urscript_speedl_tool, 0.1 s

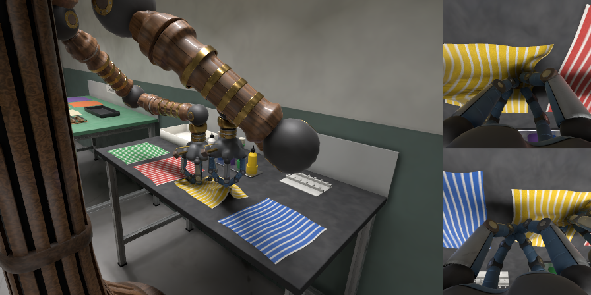R 28 454 906, 0 100 1, 2 -1 100, 0, tips 0 -10 175, 12 -1 171, -1 3 171, -14 0 173. L -84 510 1026, 0 100 -1, -100 0 2, 30, tips 0 21 177, 4 -3 179, 0 -28 177, -26 0 177. Base. Camera 529, 1 33 94, 100 -2 0

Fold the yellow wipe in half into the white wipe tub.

speedl(in_tool([0.000, 0.000, 0.000, 0.00, 0.00, 0.00]), a=5) # right
rq_move(255) # right
set_thumb([0.000, 0.000, 0.000]) # right
set_index([0.000, 0.000, 0.000]) # right
set_middle([0.000, 0.000, 0.000]) # right
set_ring([0.000, 0.000, 0.000]) # right
speedl(in_tool([0.000, 0.000, 0.000, 0.00, 0.00, 0.00]), a=5) # left
rq_move(228) # left
set_thumb([0.000, 0.000, 0.000]) # left
set_index([0.000, 0.000, 0.000]) # left
set_middle([0.000, 0.000, 0.000]) # left
set_ring([0.000, 0.000, 0.000]) # left
set_base([0.000, 0.000, 0.00])
